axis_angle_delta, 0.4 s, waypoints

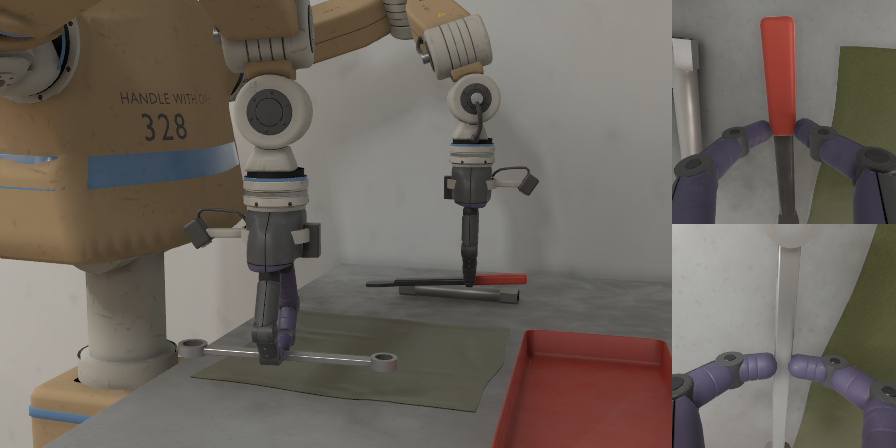R 288 -191 46, 0 0 -100, -15 99 0, 7, tips 0 -13 129, 0 10 130. L 413 202 60, 0 0 -100, 10 -99 0, 15, tips 0 15 145, 0 -16 146. Base. Camera 559 -875 286, -30 94 -15, 95 30 0

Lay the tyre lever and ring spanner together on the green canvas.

right position: 1.7 4.7 2.0; rotation: 0.01 -0.04 1.00 19.7; gripper: 0.0; thumb: 0.0 0.6 -0.3; index: 0.0 -1.0 -0.5
left position: -1.3 0.2 1.8; rotation: -0.04 0.04 1.00 19.0; gripper: 0.0; thumb: 0.0 -1.2 -0.5; index: 0.0 1.7 -0.7
base: 0.1 0.0 0.0
